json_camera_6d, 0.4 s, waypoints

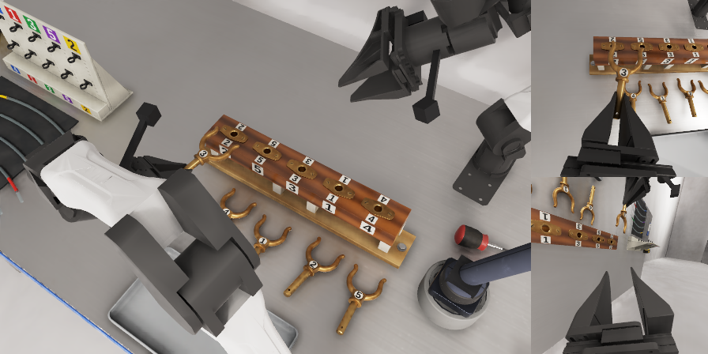R 127 -129 710, -81 17 56, -57 -45 -69, 36. L -132 -11 778, 51 -4 86, 69 61 -38, 11. Camera 764, -2 -57 -82
{"right": {"position": [0.127, -0.129, 0.710], "rotation": [-0.135, 0.874, -0.468, -0.569, -0.455, -0.686], "gripper": 0.036}, "left": {"position": [-0.132, -0.011, 0.778], "rotation": [0.512, -0.790, -0.338, 0.691, 0.612, -0.384], "gripper": 0.011}}

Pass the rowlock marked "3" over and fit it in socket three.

{"right": {"position": [0.097, -0.117, 0.689], "rotation": [-0.160, 0.826, -0.540, -0.510, -0.538, -0.672], "gripper": 0.036}, "left": {"position": [-0.064, -0.056, 0.750], "rotation": [0.441, -0.757, -0.482, 0.690, 0.629, -0.357], "gripper": 0.001}}
